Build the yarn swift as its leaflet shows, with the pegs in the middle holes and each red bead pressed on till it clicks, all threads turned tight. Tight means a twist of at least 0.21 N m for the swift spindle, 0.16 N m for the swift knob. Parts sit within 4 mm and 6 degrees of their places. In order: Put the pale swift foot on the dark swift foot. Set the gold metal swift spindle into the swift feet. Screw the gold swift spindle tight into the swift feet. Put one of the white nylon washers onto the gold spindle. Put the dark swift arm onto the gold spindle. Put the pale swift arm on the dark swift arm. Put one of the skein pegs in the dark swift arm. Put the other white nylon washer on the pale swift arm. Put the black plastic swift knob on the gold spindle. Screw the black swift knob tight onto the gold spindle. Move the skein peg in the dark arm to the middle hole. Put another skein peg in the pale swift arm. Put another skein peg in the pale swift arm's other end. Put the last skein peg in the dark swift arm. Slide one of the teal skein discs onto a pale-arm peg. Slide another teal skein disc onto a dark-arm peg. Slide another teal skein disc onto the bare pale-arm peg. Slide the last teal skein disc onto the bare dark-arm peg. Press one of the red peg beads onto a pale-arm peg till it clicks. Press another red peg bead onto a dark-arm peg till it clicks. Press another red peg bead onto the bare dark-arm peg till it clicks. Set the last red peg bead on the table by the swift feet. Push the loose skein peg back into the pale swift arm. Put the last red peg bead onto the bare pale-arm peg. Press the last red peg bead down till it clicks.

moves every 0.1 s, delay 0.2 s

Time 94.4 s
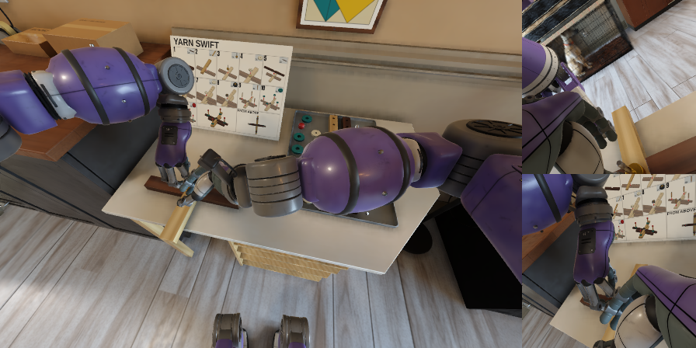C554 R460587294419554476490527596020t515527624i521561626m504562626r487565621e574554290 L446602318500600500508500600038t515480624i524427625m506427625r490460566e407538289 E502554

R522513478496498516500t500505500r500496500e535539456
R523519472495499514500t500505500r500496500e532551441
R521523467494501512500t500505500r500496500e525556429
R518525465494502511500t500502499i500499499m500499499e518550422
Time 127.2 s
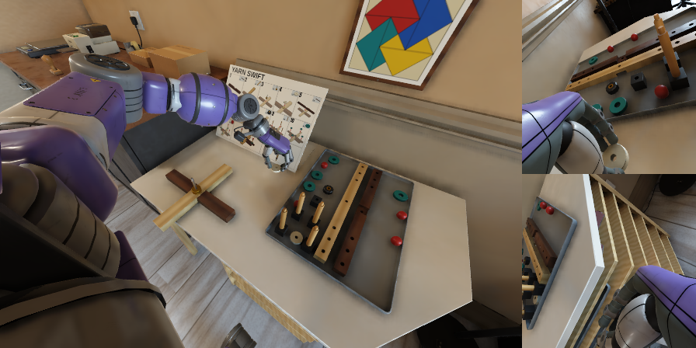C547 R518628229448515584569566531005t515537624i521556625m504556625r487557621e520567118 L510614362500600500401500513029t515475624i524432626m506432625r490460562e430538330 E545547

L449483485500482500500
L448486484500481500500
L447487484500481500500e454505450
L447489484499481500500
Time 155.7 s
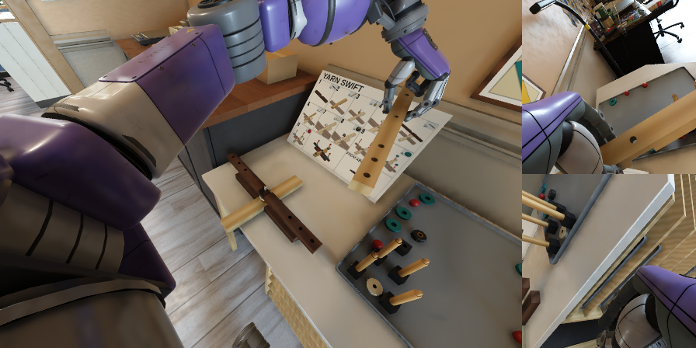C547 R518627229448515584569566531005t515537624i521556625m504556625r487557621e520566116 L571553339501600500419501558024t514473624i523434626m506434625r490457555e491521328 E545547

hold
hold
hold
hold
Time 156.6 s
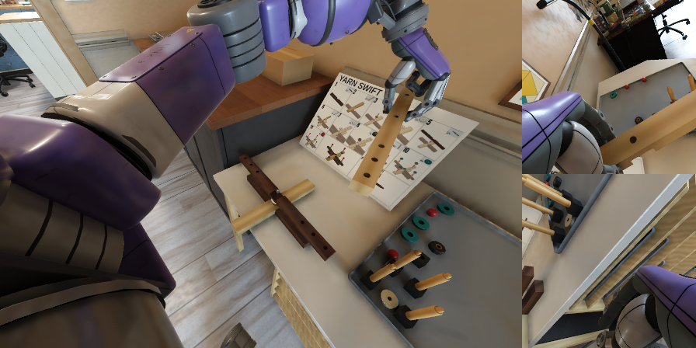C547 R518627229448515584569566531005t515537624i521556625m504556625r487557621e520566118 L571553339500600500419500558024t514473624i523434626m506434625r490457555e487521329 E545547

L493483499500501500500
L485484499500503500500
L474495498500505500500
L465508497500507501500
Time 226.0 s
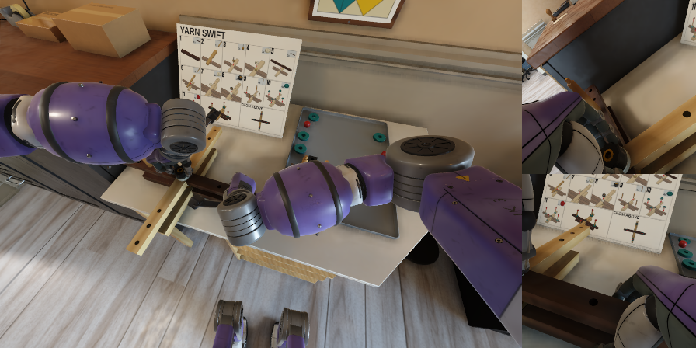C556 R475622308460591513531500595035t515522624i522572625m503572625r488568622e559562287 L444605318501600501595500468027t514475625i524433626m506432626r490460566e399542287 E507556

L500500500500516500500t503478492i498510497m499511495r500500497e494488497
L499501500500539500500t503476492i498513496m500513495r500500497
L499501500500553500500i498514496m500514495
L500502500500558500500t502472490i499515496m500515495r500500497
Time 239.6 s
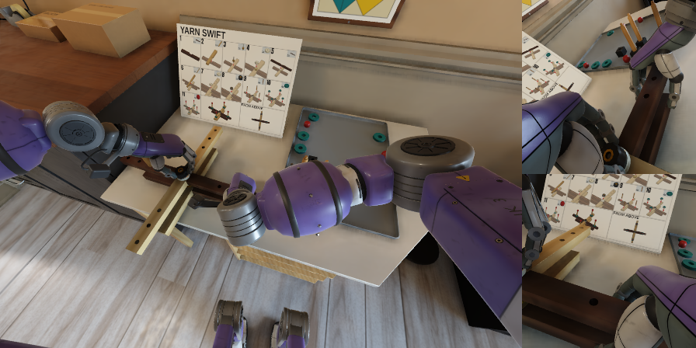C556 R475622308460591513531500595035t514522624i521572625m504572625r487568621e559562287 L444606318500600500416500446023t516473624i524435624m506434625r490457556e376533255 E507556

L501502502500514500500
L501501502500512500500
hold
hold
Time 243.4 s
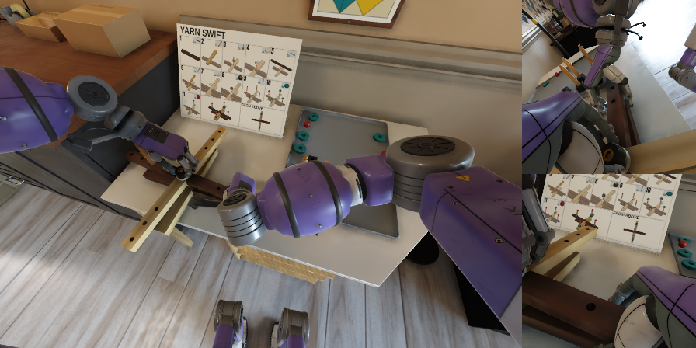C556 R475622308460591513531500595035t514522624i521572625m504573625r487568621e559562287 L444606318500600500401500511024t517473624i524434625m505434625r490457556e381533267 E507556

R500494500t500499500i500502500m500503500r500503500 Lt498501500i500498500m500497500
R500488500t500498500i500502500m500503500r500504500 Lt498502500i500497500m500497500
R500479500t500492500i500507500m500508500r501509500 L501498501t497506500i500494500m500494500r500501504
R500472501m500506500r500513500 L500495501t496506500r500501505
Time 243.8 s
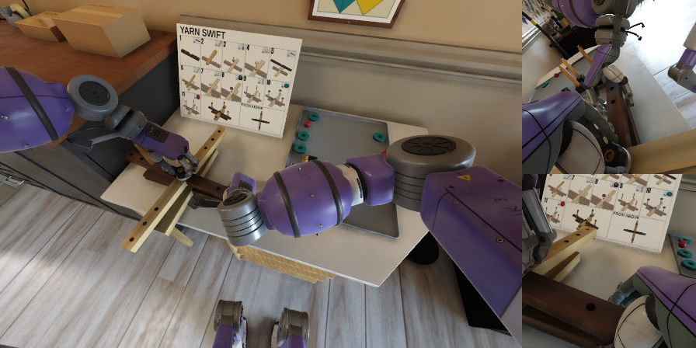C556 R475621307460591513531500595040t514520624i521574626m504575625r487570621e559562287 L444606318500600500401500512029t519476624i524432625m505432625r490457556e382533267 E507556

R500468501m500503500r500509500 L500488500t497504500m501496500r500501505
R500468500r500504500 L500483500t499501500r500501505
R500474500 L500482500t500499500r500501505
R499482500t501505500i500497500m500498500r500497500 L500486500r500501504
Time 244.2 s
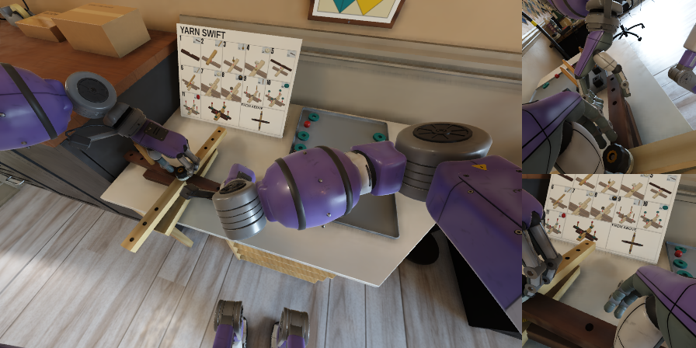C556 R475611308460591513531500595053t514513624i521581626m504581625r487582622e560557289 L444603318500600500401500512040t515482624i524427625m506427625r490458560e381532267 E507556

R495484499499498503500t501506500i500495500m500495500r500495500 L500491500
R490482498499496506500r500495500
R486473497498493509500t500504500i500495500m500495500r500495500
R484464495498491512500t500504500i500494500m500495500r500495500
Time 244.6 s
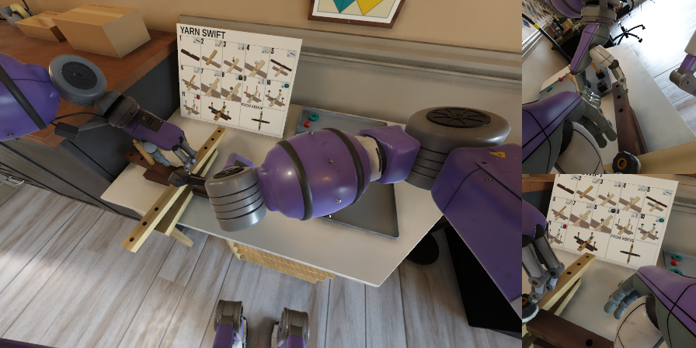C556 R474601307457590512529501596046t515517624i521578626m504578625r488579622e561552290 L444597318500600500401500512040t515481624i524426625m506426625r490460566e381531266 E507556

R487458497499490515500i500494500m500495500r500495500
R492457498500490516500t500504500i500494500m500495500r500495500
R499459500501490516500t500504500i500494500m500495500r500495500
R506462501503491516500t500504500i500494500m500495500r500495500
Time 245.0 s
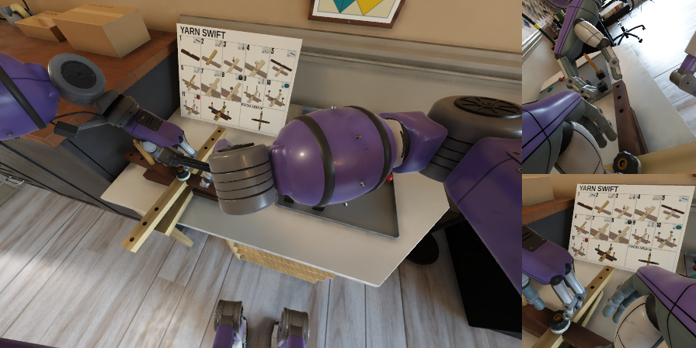C556 R468585305441581504516507598036t515521624i521571626m504572625r488573622e568547290 L444597318500600500401500512040t515481624i524426625m506426625r490460566e381531266 E507556

R515468502504492517500t500504500i500494500m500495500r500495500
R523476502504493517500t500505500i500494500m500495500r500495500
R533491500504494517500t500505500i500494500m500495500r500495500
R538507495504496515500t500505500i500494500m500495500r500495500
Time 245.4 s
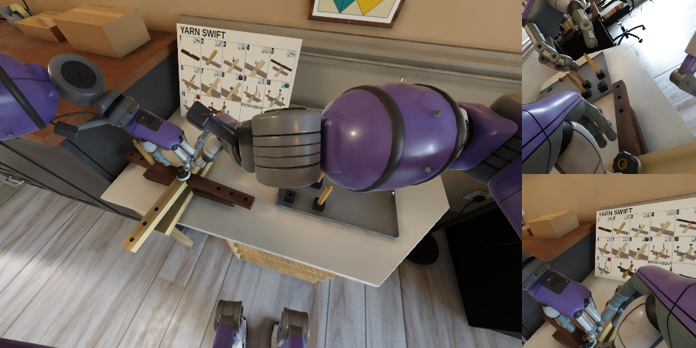C556 R469572305426568499504506600026t515525625i521565626m504566625r488568622e579546286 L444597318500600500401500512040t515481624i524426625m506426625r490460566e381531266 E507556

R536524486501498512500t500505500i500495500m500495500r500495500
R531535479498499510500t499505500m500495500r500495500e533539443
R523541473495499509500t499505500m500496500r500495500e522545441
R518542469494499507500t500505500r500497500e513546438
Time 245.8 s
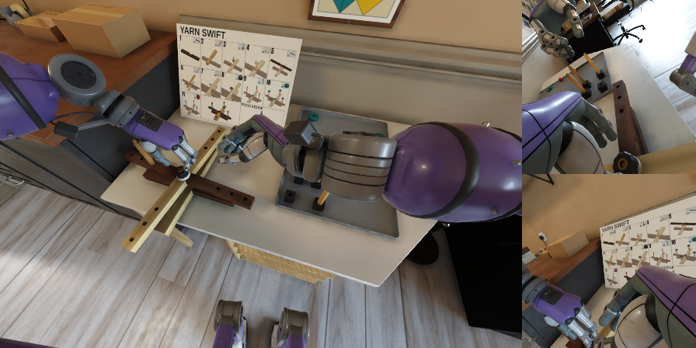C556 R483572303414551497497501600013t516531625i521558626m504560625r488561622e599554268 L444597318500600500401500512040t515481624i524426625m506426625r490460566e381531266 E507556

R512540466492500507500t501505499i500497499e506542438
R509540462491501507500t500502500i500500499e501536436
R506538459489501508500e498529436
R504534457488502508500i500502500e495521437
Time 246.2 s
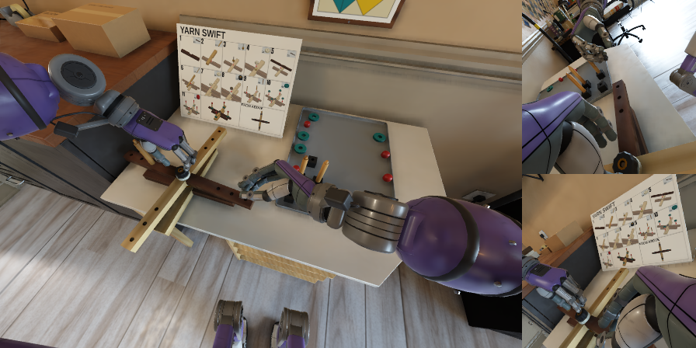C556 R491588291409541492496509600005t515537624i521556626m504557625r488557622e606572243 L444597318500600500401500512040t515481624i524426625m506426625r490460566e381531266 E507556

R503533455487503509500e493515435
R502530454486505509500e492509436
R503526456486506509500e490503438
R504523458486508508500e488497440
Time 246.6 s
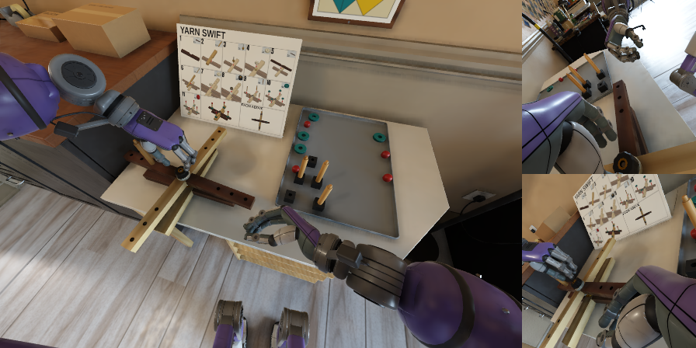C556 R493602273405528489496524597004t515537625i521556625m504556625r488557622e604582217 L444597318500600500401500512040t515481624i524426625m506426625r490460566e381531266 E507556

R505521462486509507500e487492443
R506519466486510507500e484489445
R509517471487512506500
R513516475488514504500
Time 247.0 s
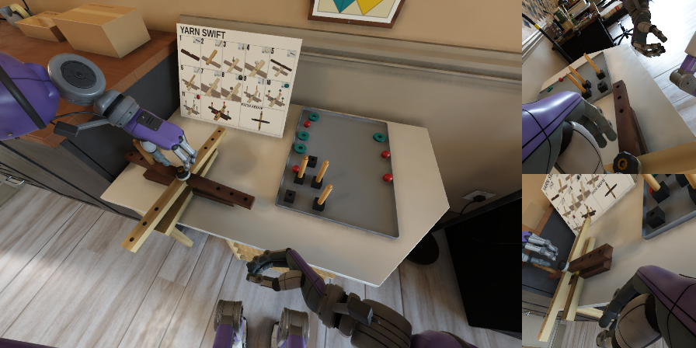C556 R494611257401515495502543590004t515537625i521556625m504556625r488557622e600581192 L444597318500600500401500512040t515481624i524426625m506426625r490460566e381531266 E507556

R517516479489515502500
R521516482490515501500e478478458
R524516487492515500500e477478461
R526515490493515498500e478479467
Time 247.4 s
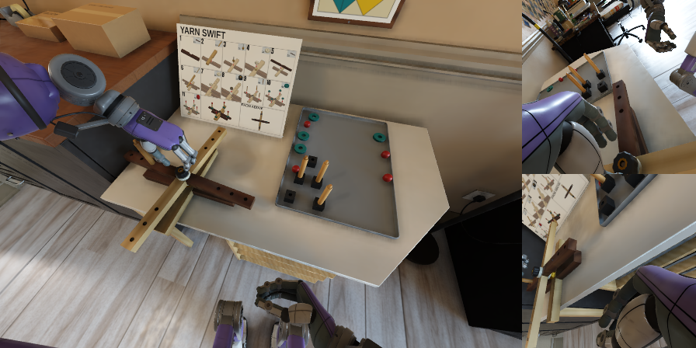C556 R500618247401510512515558580004t515537625i521556625m504556625r488557622e593573172 L444597318500600500401500512040t515481624i524426625m506426625r490460566e381531266 E507556

R523512493494513498500e482483475
R517508496496509498500
R509504499
hold
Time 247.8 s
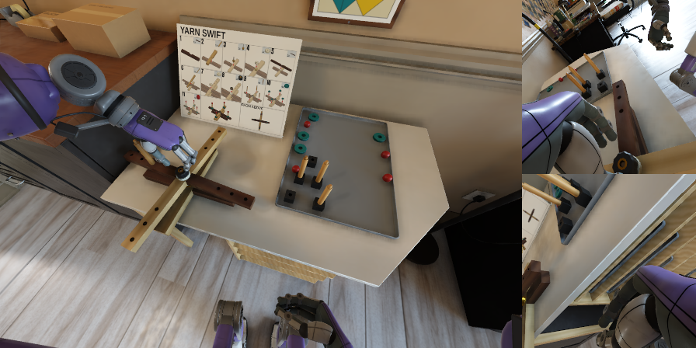C556 R510624243406513530531566569004t515537625i521556625m504556625r488557622e585565159 L444597318500600500401500512040t515481624i524426625m506426625r490460566e381531266 E507556

R500500500500501500500
hold
hold
L497497501500499500500t500498500i500501500m500502500
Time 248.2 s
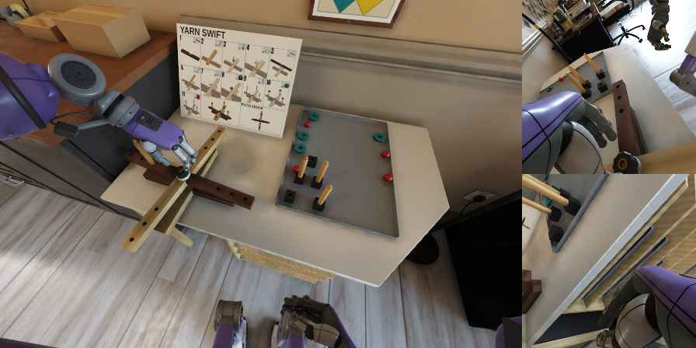C556 R513625243407515534535566566004t515537625i521556625m504556625r488557622e584563157 L444597318500600500401500512040t515481624i524426625m506426625r490460566e381531266 E507556

L493494503500496500500t500495500i500503500m500505500
L487488505500491500500
L482484507500488500500t500496500i500503500m500505500
L479481509500485500500t500497500i500503500m500504500
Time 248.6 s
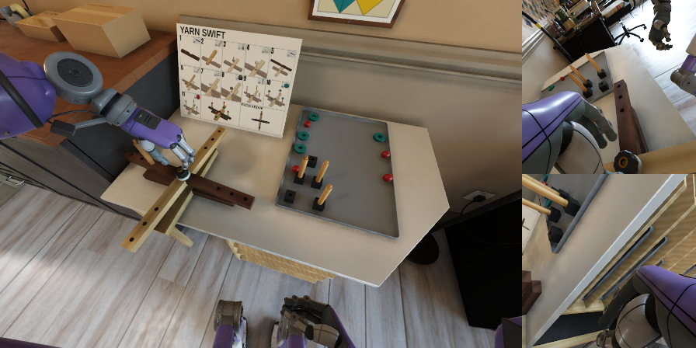C556 R513625242407515535535566566004t515537625i521556625m504556625r488557622e583563157 L443596318500600500400500510036t515479624i524427625m506428625r490460566e380531265 E507556

L477481510500483500500t500497500i500503500
L476481510500483500500i500503500
L475482510500483500500i499499501m500501500
L474484511500483500500t501492498i499503500m500505499r500500499
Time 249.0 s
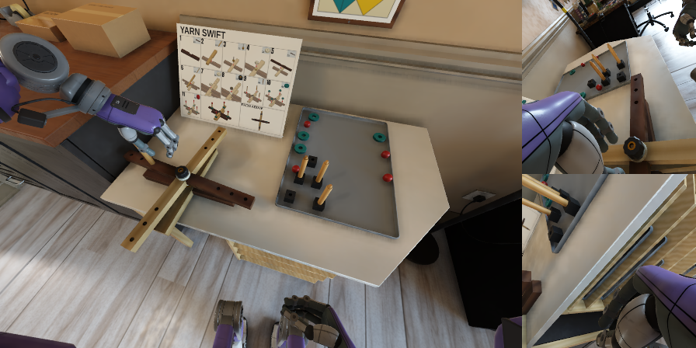C556 R513625242407515535535566566004t515537625i521556625m504556625r488557622e583563157 L435589322500600500401500489027t515475624i524431625m506433625r490460566e377530258 E507556

L476486510500483500500t500501500i500499500m500500501r500500501
L479490509500485500500t500494499i500503499m500502499r500500499
L482494508500487500500t499503501i500501500m500497500r500500501
L487500505500492500500m500498500
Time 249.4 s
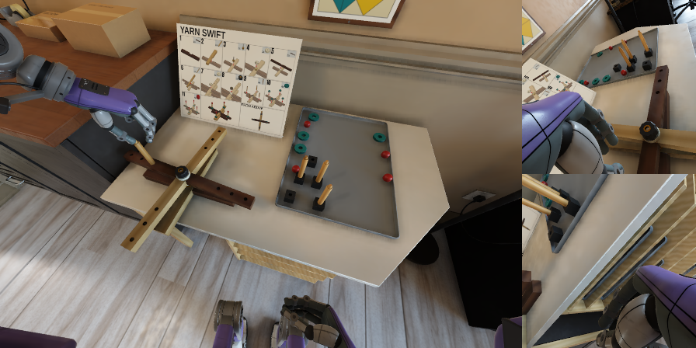C556 R513625242407515534535566566004t515537625i521556625m504556625r488557622e583563157 L425582326500600500406500465020t516470623i523433625m506437625r490460565e375530252 E507556

L494502503500496501500i500500501
L498503501500498501500
hold
hold
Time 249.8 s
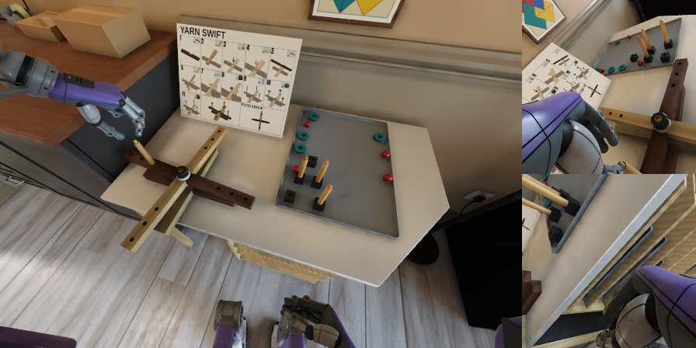C556 R513625242407515534535566566004t515537625i521556625m504556625r488557622e583563157 L419581328500600500412500453023t515472624i523434625m506434625r490460566e374530250 E507556

L499500500
hold
hold
L500503500
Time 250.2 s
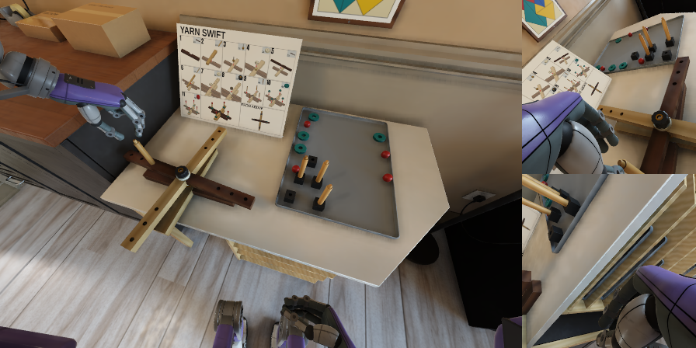C556 R513625242407515535535566566004t515537625i521556625m504556625r488557622e583563157 L419581329500600500412500453024t515472624i524434626m506434625r490460566e374530250 E507556

L500508500
L500517500
L499524500
L499530500
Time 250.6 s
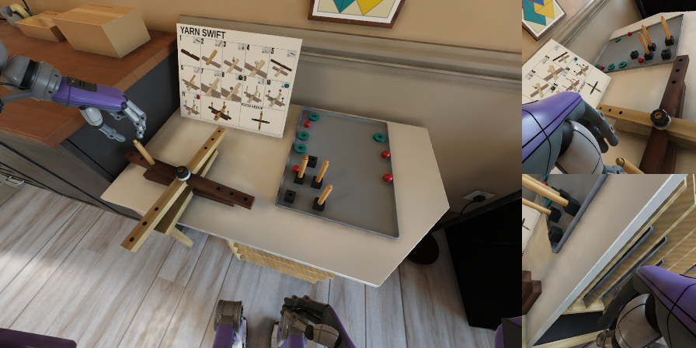C556 R513625242407515535535566566004t515537625i521556625m504556625r488557622e583563157 L419584328500600500412500453024t515472624i524434626m506434625r490460566e374530250 E507556

L500532500
L501531500e501501506
L500528500t500498500i500503500m500502500e501500505
L500520501t500496499i500503499r500500499
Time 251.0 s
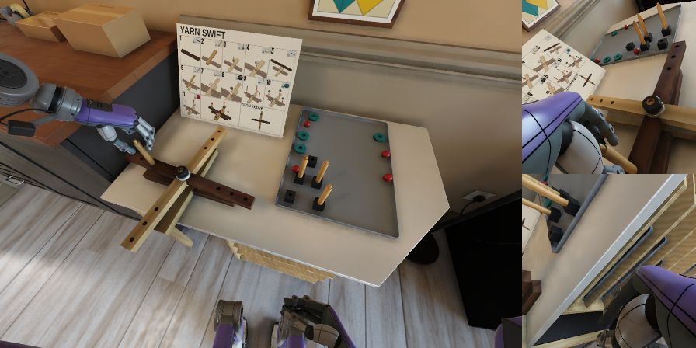C556 R513625242407515534535566566004t515537625i521556625m504556625r488557622e583563157 L419596328500600500412500453024t515472624i524434626m506434625r490460566e375532251 E507556

L500513500t500498500i500502500r499500500
R500500500 Lt500497500i500502500r500500499
Lt501495499i500503499m500502499r500500497
L500500500t500501500i501500500m500501500r501500500
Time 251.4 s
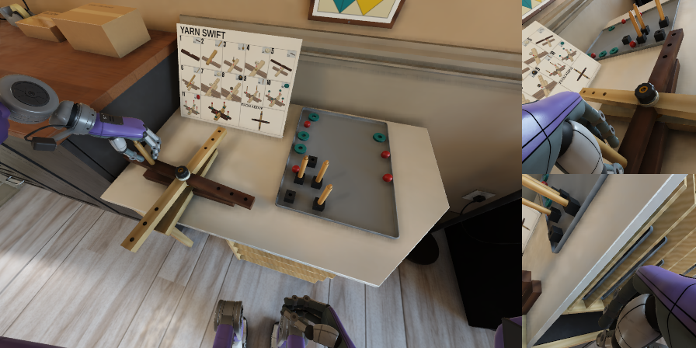C556 R513625243407515535535566566004t515537625i521556625m504556625r488557622e583563157 L419603329500600500412500453019t515470624i524436625m506436625r490460566e375532253 E507556

Lt500498500i500504500m500504500r500500501
hold
Li500505500m500504500
Lt500497500i500505500m500504500
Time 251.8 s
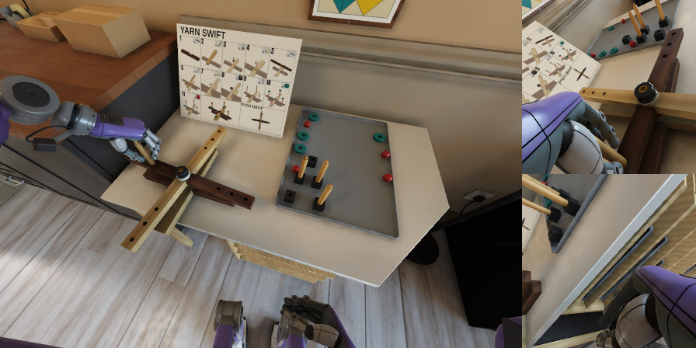C556 R513625243407515535535566566004t515537625i521556625m504556625r488557622e583563157 L419604329500600500412500453014t515468624i524439625m506438625r490460565e375532253 E507556

Li500505500m500504500
Lt500502500i500501500m500504500
Lt500502500m500505500
Lt500497499i499503499m500501499
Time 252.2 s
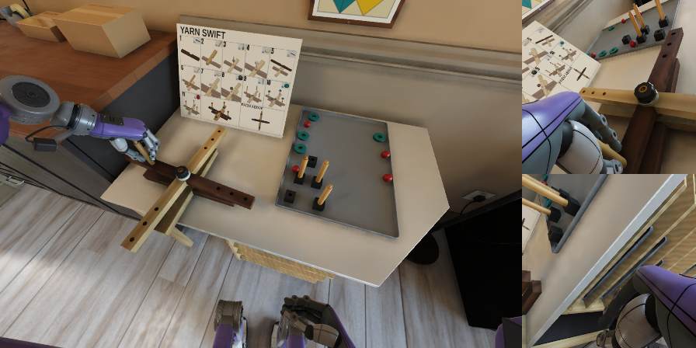C556 R513625243407515535535566566004t515537625i521556625m504556625r488557622e583563157 L419603329500600500412500453008t515466624i524444626m506443625r490460566e375532253 E507556

Lt501491498i499505499m500500499r500500498
Lt500493499i499504499m500498500r500500497
hold
Lm500501499r500500497
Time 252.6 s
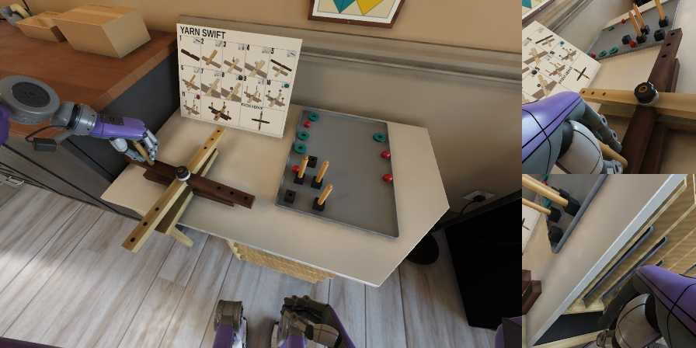C556 R513625243407515534535566566004t515537625i521556625m504556625r488557622e583563157 L419603329500600500412500453007t515466624i524444626m506444625r490460565e375532253 E507556

Lt501496499m500502499
Lt502496499r500499498
Lr500499498
L500496500
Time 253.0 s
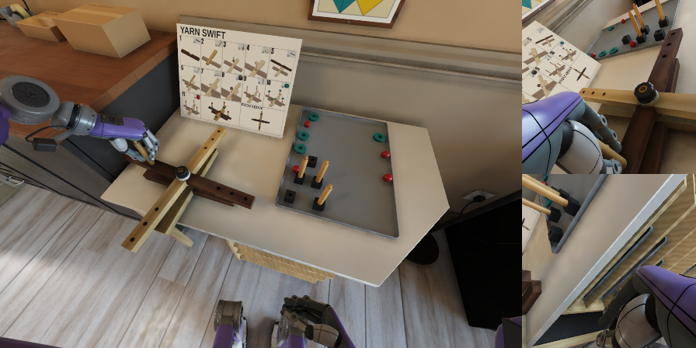C556 R513625243407515534535566566004t515537625i521556625m504556625r488557622e583563157 L419603329500600500412500453007t514466624i524444626m506443625r490460561e375532253 E507556

L500490500t501495499
L499481500500499499500
L499473501500497499500
L497473502500493500500t501494498r500499499
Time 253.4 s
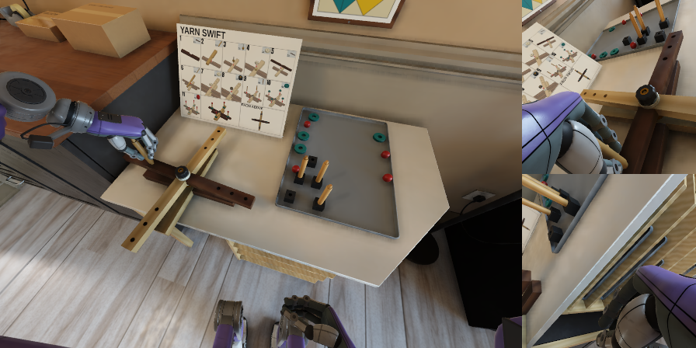C556 R513625243407515535535566566004t515537625i521556625m504556625r488557622e583563157 L419601329500600500412500453007t515466624i524444626m506444625r490459560e375532253 E507556

L495480503500488501500
L493489503500484500500t502494498i499504498
L492495503500482500500i499505498
L492498504500481500500r500500499
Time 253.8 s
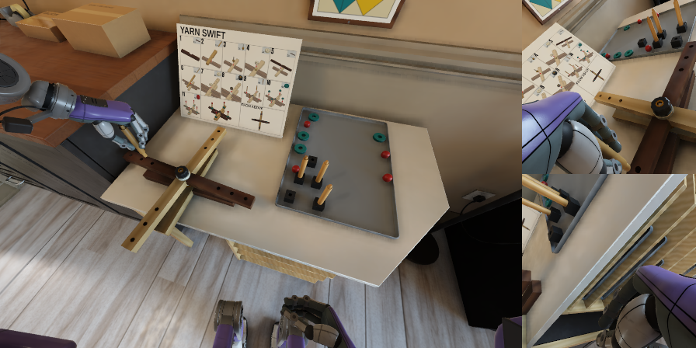C556 R513625243407515535535566566004t515537625i521556625m504556625r488557622e583563157 L417591329500600500419500442007t515466624i524444626m506444625r490458559e374531249 E507556

L492500504500481500500
L492501504500481500500
L491501504500481500500
L492502504500482500500
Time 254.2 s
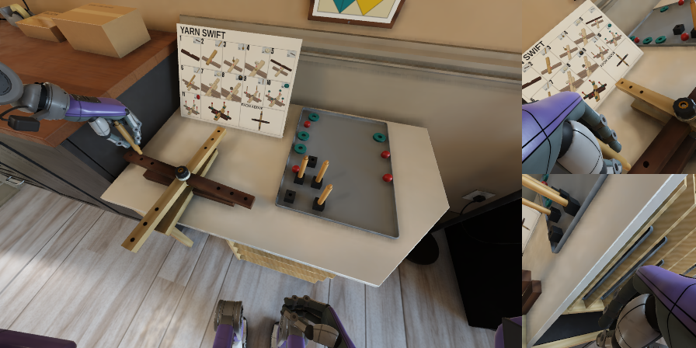C556 R513625243407515534535566566004t515537625i521556625m504556625r488557622e583563157 L414591331500600500437500422007t515465624i524444625m506444625r490458558e373531245 E507556

L493505503500484500500
L495507502500487500500
L497507501500492501500
L498505501
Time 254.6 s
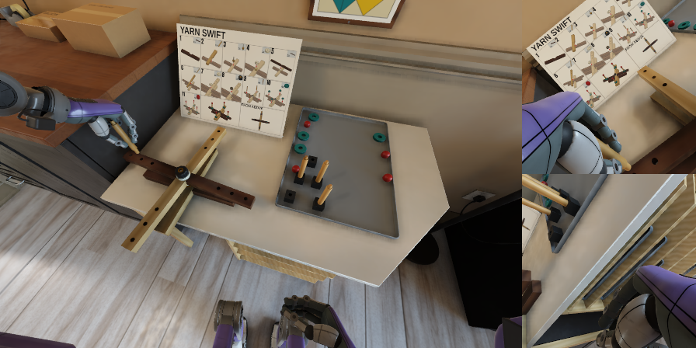C556 R513625243407515534535566566004t515537625i521556625m504556625r488557622e583563157 L410592332500600500458500409007t515465624i524444625m506444625r490458558e372532243 E507556

L499503500500499500500
hold
hold
hold
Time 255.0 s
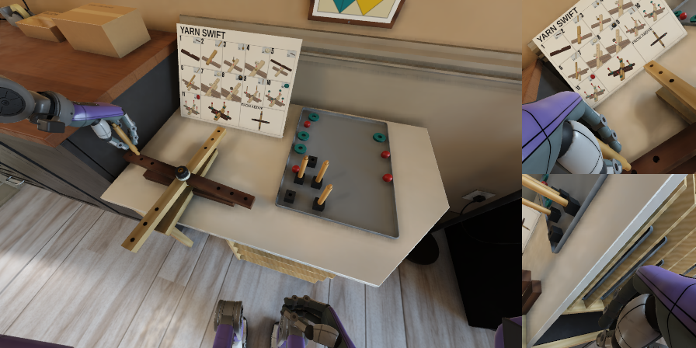C556 R513625243407515535535566566004t515537625i521556625m504556625r488557622e583563157 L410594333500600500463499407007t515465624i524444625m506444625r490458558e372532243 E507556

L500502500
L499505500
L499509500
L499511500
L499511500
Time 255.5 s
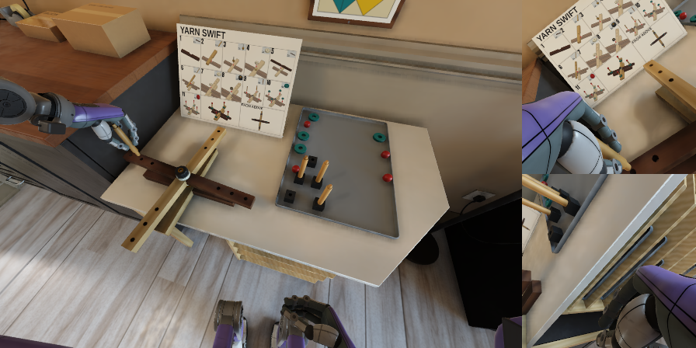C556 R513625243407515535535566566004t515537625i521556625m504556625r488557622e583563157 L410595333500600500463500407007t515465624i524444625m506444625r490458558e372532243 E507556

L500509500
L500507500
L500506500
L500505500
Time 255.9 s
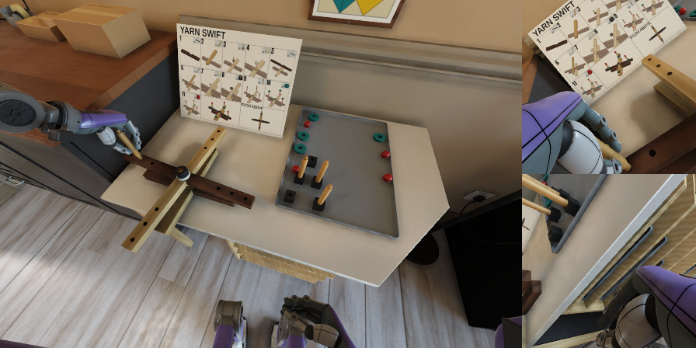C556 R513625243407515535535566566004t515537625i521556625m504556625r488557622e583563157 L409599333500600499463499407007t515465624i524444625m506444625r490458558e373532244 E507556

L500504500
hold
hold
hold
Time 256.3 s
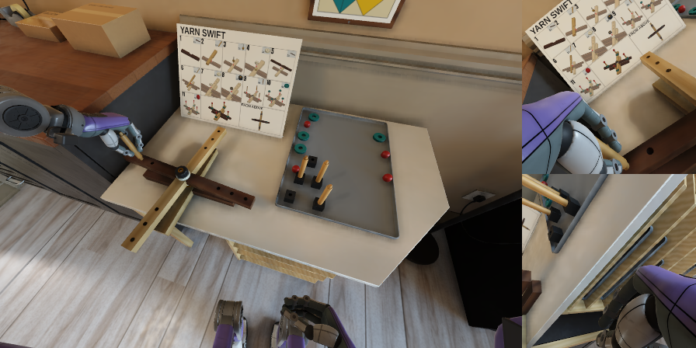C556 R513625243407515535535566566004t515537625i521556625m504556625r488557622e583563157 L409601333500600500463499407007t515465624i524444625m506444625r490458558e373533244 E507556

L500502500
L500505500
L500506500
L500505500
